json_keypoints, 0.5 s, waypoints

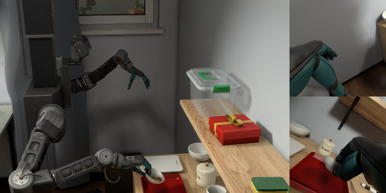R 470 -378 107, 52 9 -85, 85 0 52, 0, tips 15 38 123, 21 53 124, 5 52 124, -12 55 121. L 509 336 289, 0 0 -100, -100 0 0, 96, tips 15 12 123, 21 -106 124, 4 -106 125, -13 -107 122. Base. Camera 287 -1911 1027, 11 94 -33, 99 -12 0
{"right": {"points": [408.1, -388.2, 208.6, 461.8, -377.5, 101.4, 478.9, -377.5, 111.8], "thumb": [15.0, 38.5, 123.4], "index": [21.1, 53.5, 124.0], "middle": [4.7, 51.9, 124.2], "ring": [-12.4, 54.6, 120.5]}, "left": {"points": [509.0, 336.2, 409.4, 451.0, 336.2, 289.4, 567.0, 336.2, 289.4], "thumb": [15.1, 12.0, 123.1], "index": [21.1, -105.7, 124.2], "middle": [4.0, -106.2, 125.3], "ring": [-12.5, -106.9, 121.5]}, "base": [0.0, 0.0, 0.000]}

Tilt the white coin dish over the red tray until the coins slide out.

{"right": {"points": [426.6, -386.1, 203.2, 475.1, -347.3, 100.0, 492.5, -352.8, 108.1], "thumb": [12.5, 49.1, 119.5], "index": [20.6, 45.5, 120.6], "middle": [4.7, 51.6, 124.1], "ring": [-12.0, 51.1, 118.9]}, "left": {"points": [509.2, 336.2, 409.4, 451.2, 336.2, 289.4, 567.2, 336.2, 289.4]}}
